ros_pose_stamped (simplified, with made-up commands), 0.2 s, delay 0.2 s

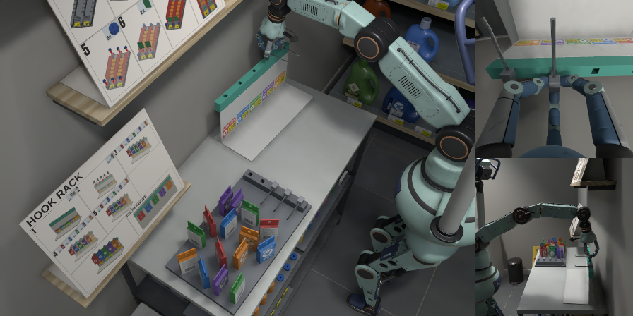R 696 -132 1089, 17 0 -99, 62 78 10, 16, tips 0 -16 146, 15 9 146, -12 7 145. Base. Camera 107 1094 2184, 31 -53 -79, -86 -50 0
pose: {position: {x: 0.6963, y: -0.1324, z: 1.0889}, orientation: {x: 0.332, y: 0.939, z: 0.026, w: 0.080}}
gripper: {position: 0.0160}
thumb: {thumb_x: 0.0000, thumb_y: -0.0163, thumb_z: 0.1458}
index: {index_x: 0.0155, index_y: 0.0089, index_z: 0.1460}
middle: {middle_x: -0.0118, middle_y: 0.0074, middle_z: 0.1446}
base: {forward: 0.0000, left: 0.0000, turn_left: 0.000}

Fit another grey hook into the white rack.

pose: {position: {x: 0.6965, y: -0.1325, z: 1.0751}, orientation: {x: 0.332, y: 0.939, z: 0.027, w: 0.087}}
gripper: {position: 0.0010}
thumb: {thumb_x: 0.0000, thumb_y: -0.0101, thumb_z: 0.1429}
index: {index_x: 0.0102, index_y: 0.0027, index_z: 0.1427}
middle: {middle_x: -0.0090, middle_y: 0.0050, middle_z: 0.1432}
base: {forward: 0.0001, left: -0.0001, turn_left: 0.000}
